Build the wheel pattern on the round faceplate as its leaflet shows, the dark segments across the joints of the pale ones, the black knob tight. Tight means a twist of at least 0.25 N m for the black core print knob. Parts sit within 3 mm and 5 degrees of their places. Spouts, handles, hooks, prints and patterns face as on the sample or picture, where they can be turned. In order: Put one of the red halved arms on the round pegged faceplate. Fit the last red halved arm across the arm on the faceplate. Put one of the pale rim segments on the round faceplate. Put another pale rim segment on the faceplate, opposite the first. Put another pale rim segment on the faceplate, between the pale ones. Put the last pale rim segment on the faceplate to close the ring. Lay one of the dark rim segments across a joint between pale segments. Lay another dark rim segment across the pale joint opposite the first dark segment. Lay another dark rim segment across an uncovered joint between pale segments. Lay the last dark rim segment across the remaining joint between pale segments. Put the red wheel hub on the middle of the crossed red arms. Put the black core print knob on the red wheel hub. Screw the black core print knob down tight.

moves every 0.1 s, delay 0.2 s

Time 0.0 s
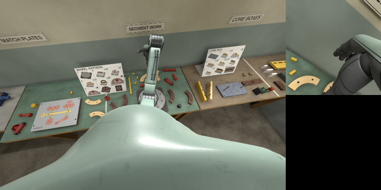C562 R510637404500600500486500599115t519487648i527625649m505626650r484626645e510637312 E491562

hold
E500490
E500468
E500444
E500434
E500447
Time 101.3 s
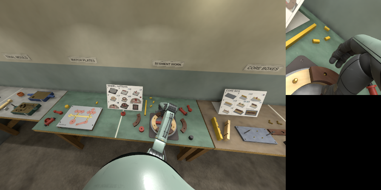C545 R543698384498600501494499600058t519518648i531594650m508594650r486549578e516660277 E491545

hold
hold
hold
R500497500
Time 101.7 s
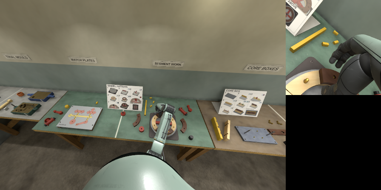C545 R541698383498600501491499600058t519518648i531595650m508594650r486548579e516661277 E491545

R500491500e501491501
R500483500e500482500
R500477500e501478501
R500476500e501479501
R500477500e501479501
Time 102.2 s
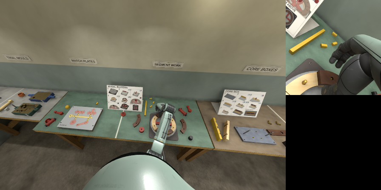C545 R541698383498600501491499600058t519518648i531595650m508594650r486548580e516659277 E491545

R500482500e500480500
R500490500e500484499
hold
hold
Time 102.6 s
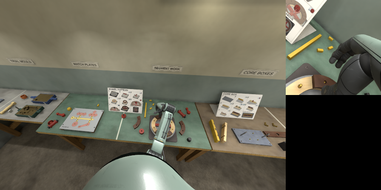C545 R541697384498600501491499600058t519518648i531595650m508594650r486548580e516660277 E491545

hold
hold
hold
R492501498500496500500
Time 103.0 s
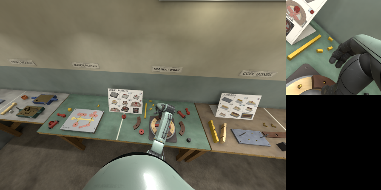C545 R541698383498600501491499600058t519518648i531595650m508594650r486548580e516660277 E491545

R483504497500491500500
R473507495500487500500
R466508493500483500500
R462509492500481500500
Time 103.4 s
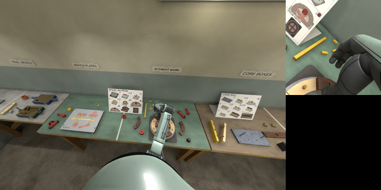C545 R534700382498600500479499598058t519518648i531595650m508594650r486548580e514661276 E491545

R462510492499481500500
R463510492500482500500
R463509493500482500500
R462509492500481500500
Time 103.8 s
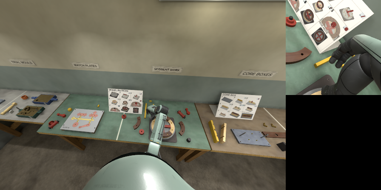C545 R515705378499600500449500586058t519518648i531595650m508594650r486548580e510662274 E491545

R463509492500481500500
R463510492500481501500
R464512493500482501500
R471520494500482500500
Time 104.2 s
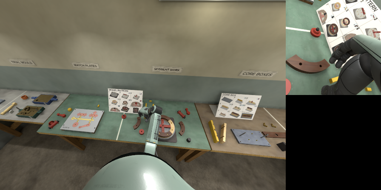C545 R501709375500600500428500570058t519518648i531595650m508594650r486548580e507662275 E491545

R479527495500482500500
R489525498500486501500
R496519500500490501500
R500510500500495500500
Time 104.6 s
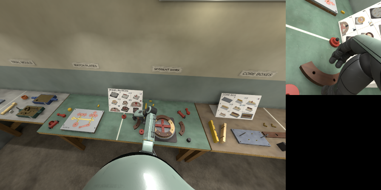C545 R491720373500600500412500547058t519518648i531595650m508594650r486548580e506661278 E491545

hold
hold
hold
R499510500t500502500i500498500m500498500
